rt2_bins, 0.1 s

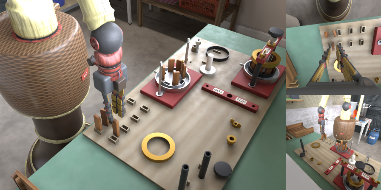R 418 -233 890, 0 0 -100, 44 90 0, 22. Camera 663 -780 1530, -19 70 -69, 96 26 0

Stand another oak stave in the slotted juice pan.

0 128 128 125 128 128 128 213
